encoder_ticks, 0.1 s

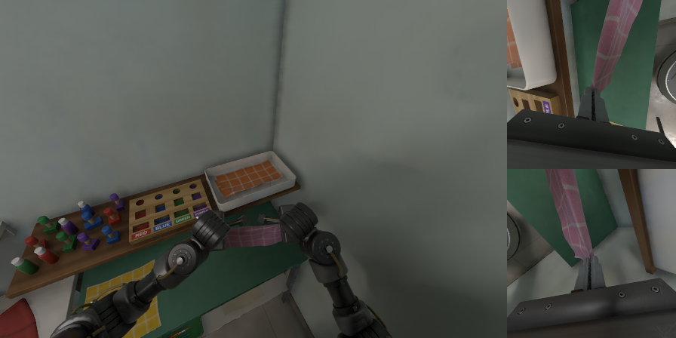R joints 14 1 -23 114 -19 -98 125, 521 -102 1037, 50 6 -87, 86 10 50, 2. L joints 23 15 -49 118 10 -104 -43, 496 116 1038, 50 6 -87, -86 -10 -50, 3. Torso joints 940. Base. Head 0 41. Camera 134 0 1643, 75 0 -66, 0 -100 0
2206,2055,1786,3344,1834,930,3475,2,2307,2222,1486,3386,2162,864,1555,3,940,0,0,2048,2049,2519

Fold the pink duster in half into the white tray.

2207,2055,1786,3345,1834,930,3475,4,2307,2222,1486,3386,2162,863,1554,4,940,0,0,2048,2049,2518
